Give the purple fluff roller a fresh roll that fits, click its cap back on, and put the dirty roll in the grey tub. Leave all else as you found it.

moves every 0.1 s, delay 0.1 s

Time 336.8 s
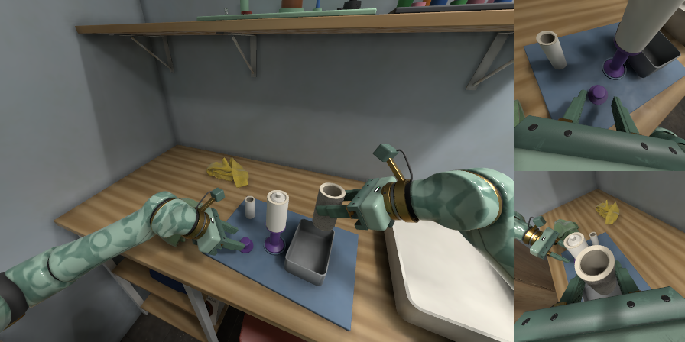C534 R537575329442559556569500572050e611582254 L487613335561574527541500409046e393588285

L511513504
L506507502
hold
L500500500
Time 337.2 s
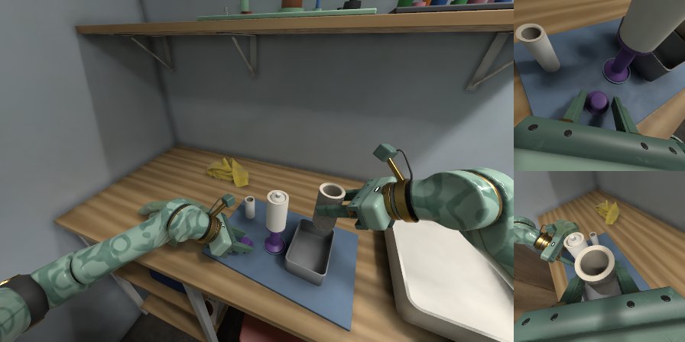C534 R537575329442559556569500572050e611582254 L492619337561574527541500409046e398592286

L500499500500500500460
L500499500500500500460
L500499499500500500463
hold
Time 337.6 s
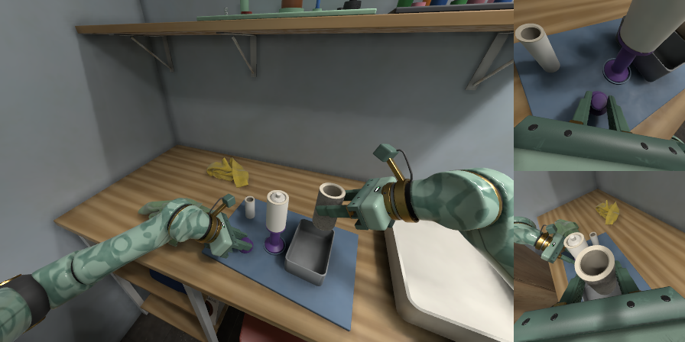C534 R537575329442559556569500572050e611582254 L492619337561574527541500409027e398592286

L500498499
L500490500
L500479500
L501465499
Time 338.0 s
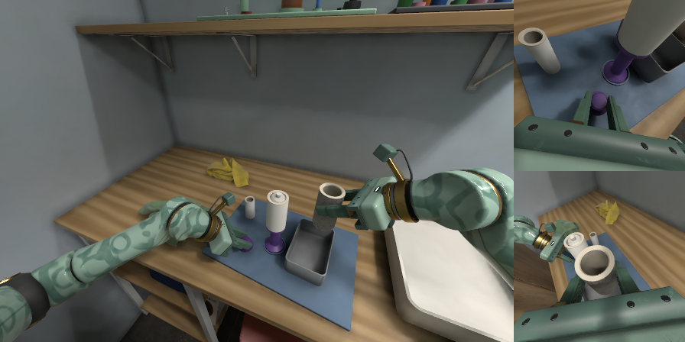C534 R537575329442559556569500572050e611582254 L492616337561574527541500409027e398591286

L504453497
L506446495
L508445494
L509445493
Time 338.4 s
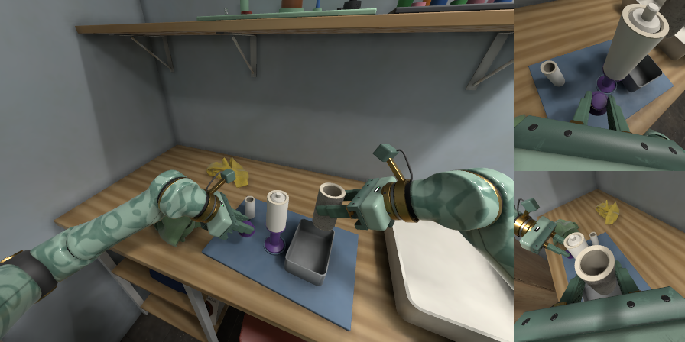C534 R537575329442559556569500572050e611582254 L494597336561574528541500409027e398585293

L509444493
L509446493e518475526
L508450493e518475523
L507461495501500500500e515479518
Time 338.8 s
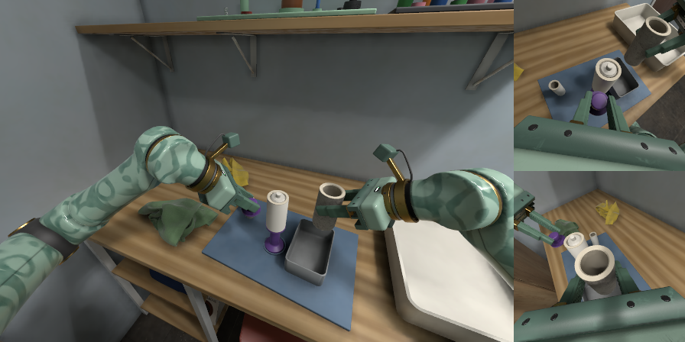C534 R537575329442559556569500572050e611582254 L497574333561574527541499409027e404574304

L505473496
L502488498
L500495499
hold
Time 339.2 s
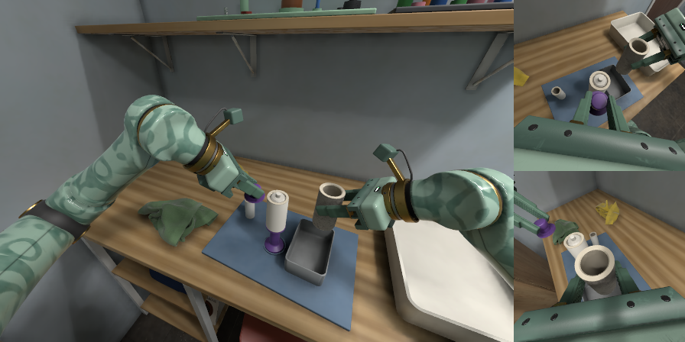C534 R537575329442559556569500572050e611582254 L499565331561574528541500409027e408568310

hold
L509500504
L518500508
L525500511
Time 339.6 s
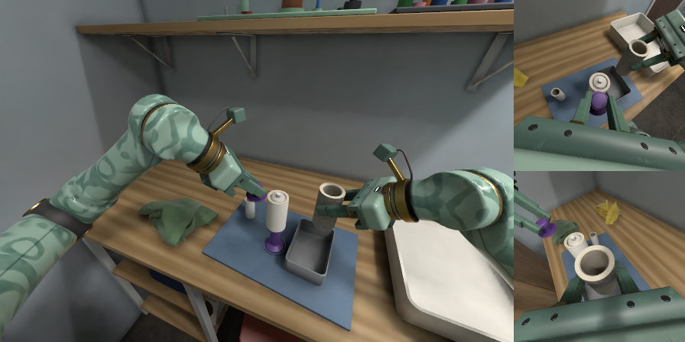C534 R537575329442559556569500572050e611582254 L501565333561574528541500409027e410568310

L525501511
L521502509
L516504507
L509507504500500500500
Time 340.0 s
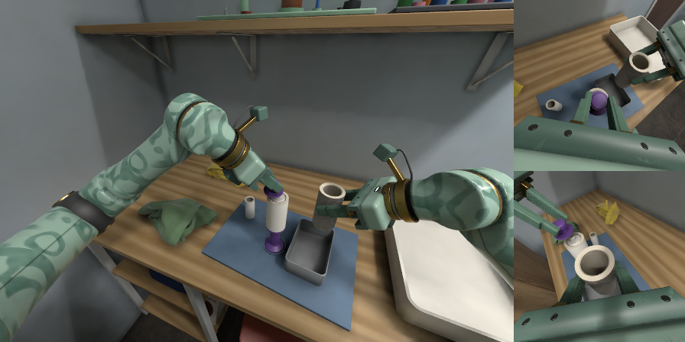C534 R537575329442559556569500572050e611582254 L511566337561574528541500409027e419567314

L504509501
L501509500
L500509499
L499510499500500501500
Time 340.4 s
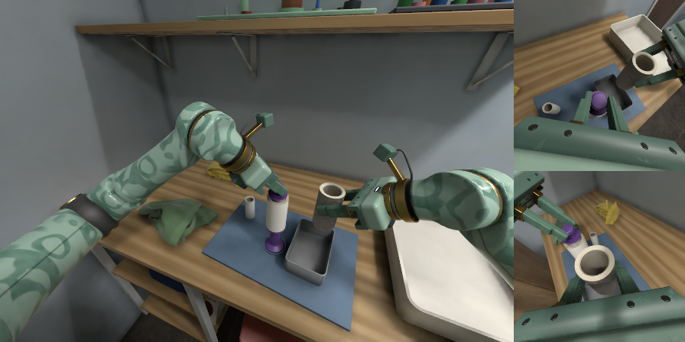C534 R537575329442559556569500572050e611582254 L513569338561574528541500409027e420569314

L500511499500500502500
L500512499499500502500
L500516499498500503500
hold
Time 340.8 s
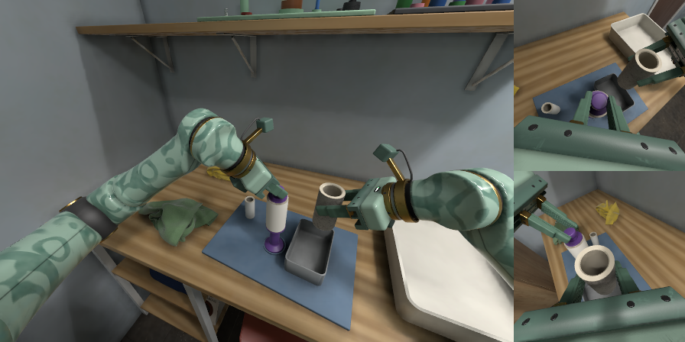C534 R537575329442559556569500572050e611582255 L513571338561574529541501409027e420570314

hold
L500510499
L499505499498500502500
L500500499499500501500
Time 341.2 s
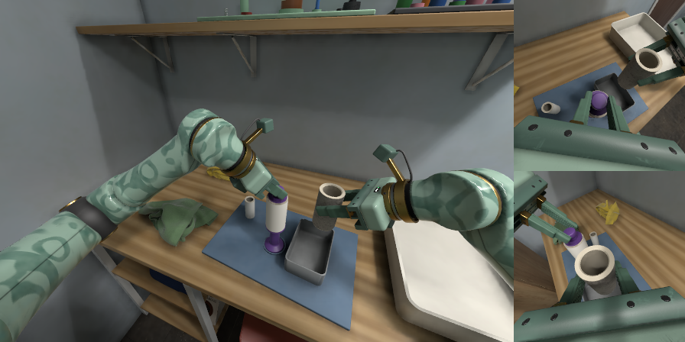C534 R537576329442559556569500572050e611582254 L513571338561574528541501409027e420570314

L500496499499500500500
L500495499
hold
hold
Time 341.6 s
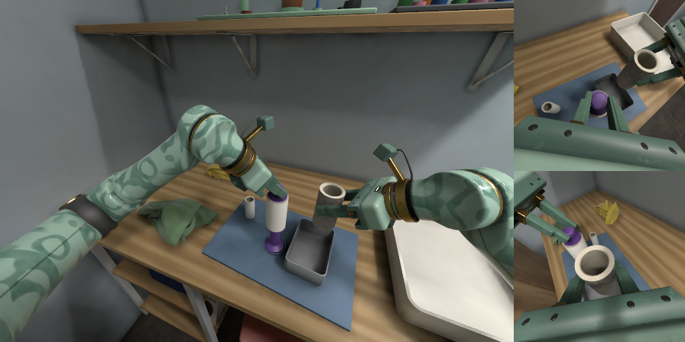C534 R537575329442559556569500572050e611582254 L512570338560575528541500409027e420569314

hold
L500501500e501505498
L500503499500500499521
hold
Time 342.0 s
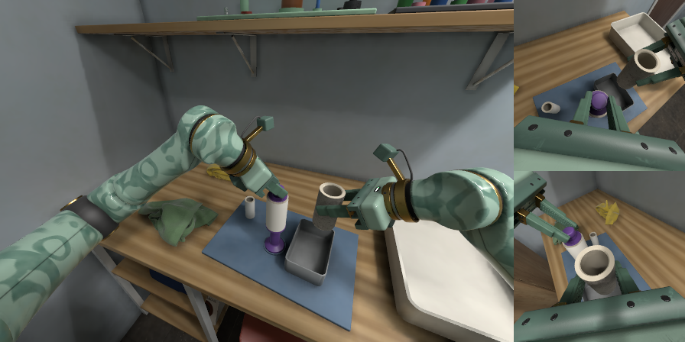C534 R537575329442559556569500572050e611582254 L513571338561575527541500409028e420570314

L499501500500500500500
hold
R500501499 L499499499
R498507499 L495493497
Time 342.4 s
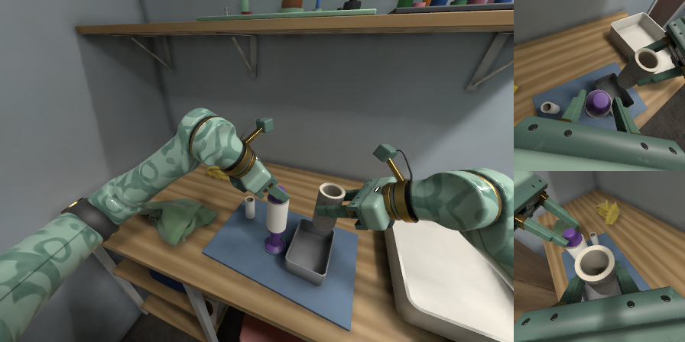C534 R537576329442559556569500572050e611582254 L512571338561574527541500409048e420571313

R496515499 L489486495
R493526499 L478479494
R491534499 L467477492
R492537499 L456480492
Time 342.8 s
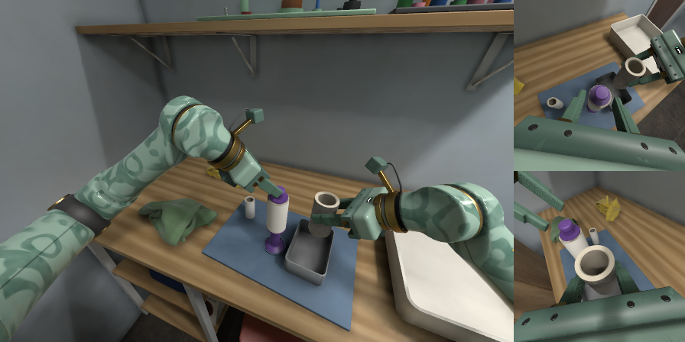C534 R535584329442559556569500572050e610585252 L506565336561574528541500409048e417568313

R495535498 L451487493
R498532499 L450491495
R500531499 L454493496e463498477
R500528500 L465495496
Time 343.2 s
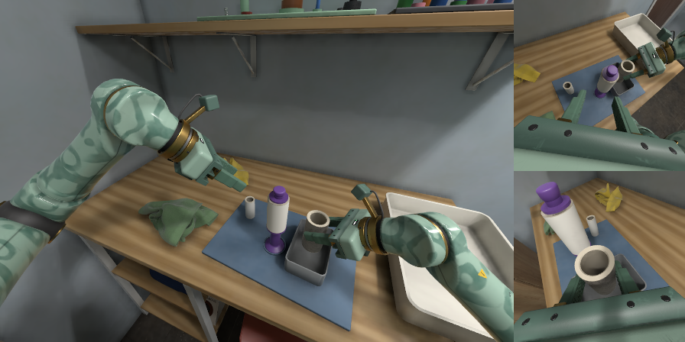C534 R534598329441559556569500572050e608592246 L487560333561574528541500409048e400564306

R500526500 L476497497
R500520500 L488498499
R500515499
R501509499
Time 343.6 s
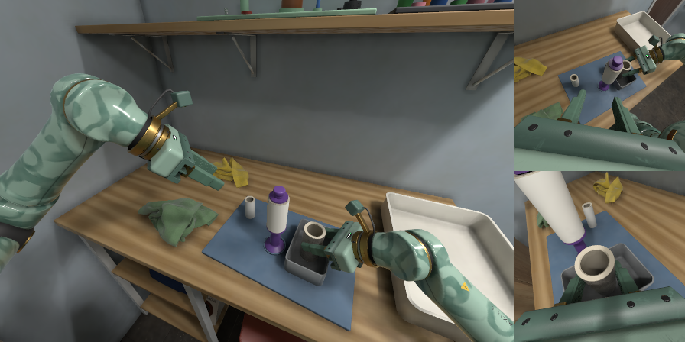C534 R533607329441559556569500572050e606597242 L478558332561574528541500409048e392563300

R501506499500500500514 L500500499
hold
R500502500
L500500500
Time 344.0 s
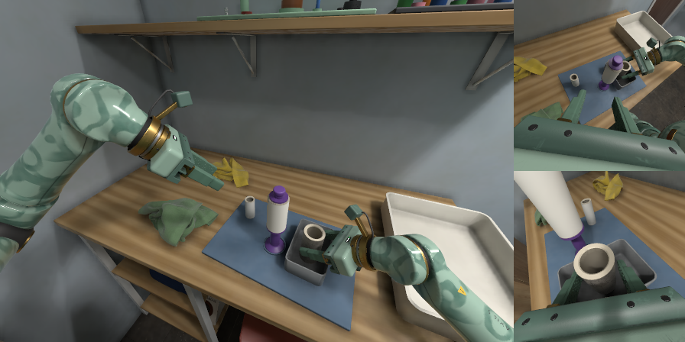C534 R534610329441559556569500572064e606598241 L478558332561574528541500409048e392563300

R500498499
R503492497
R506484494
R509476491
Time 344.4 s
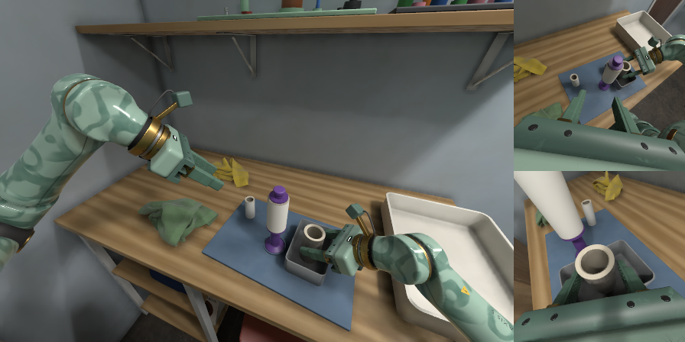C534 R534608328441559556569500572064e606597241 L478558332561574528541500409048e392563300

R510471488
R513468487e513487497
R514467486
R516465484
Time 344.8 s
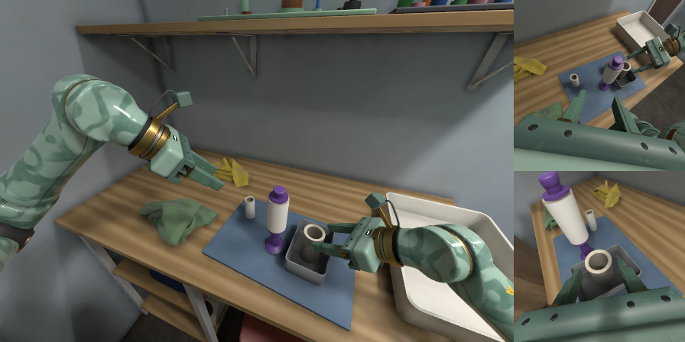C534 R539596323442559556569500572064e612593240 L478558332561574528541500409048e392564300

R517464483
R514472486
R509481490
R504490496
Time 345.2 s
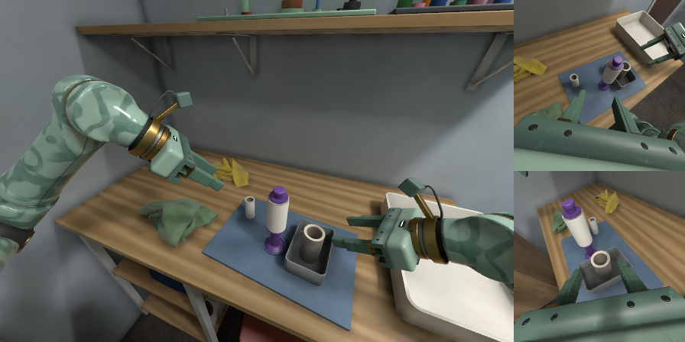C534 R546584317442559556569500572064e618586238 L478559332561574528541500409048e392564300

hold
R500499500
hold
hold
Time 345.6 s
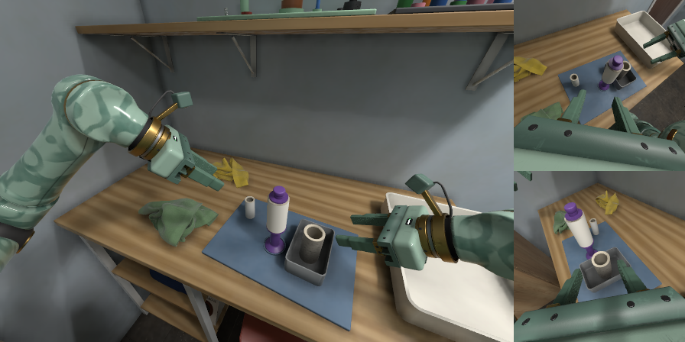C534 R546582317442559556569500572064e619584238 L478559332561574528541500409048e392564300

hold
hold
hold
hold
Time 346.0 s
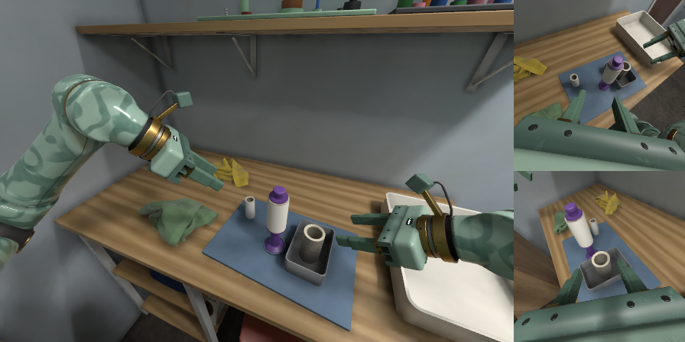C534 R546582317442559556569500572064e619584238 L478559332561574528541500409048e392564300

hold
hold
hold
hold
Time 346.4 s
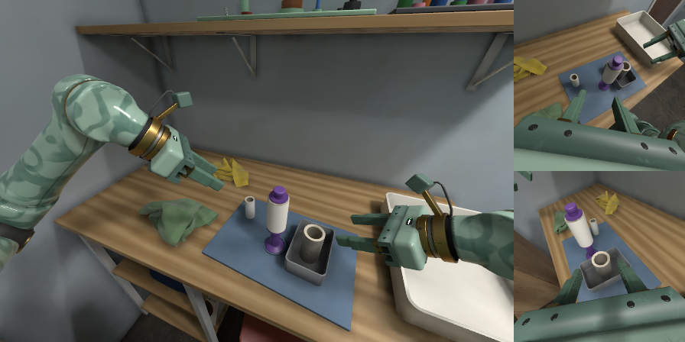C534 R546582317442559556569500572064e619584238 L478559332561574528541500409048e392564300

done
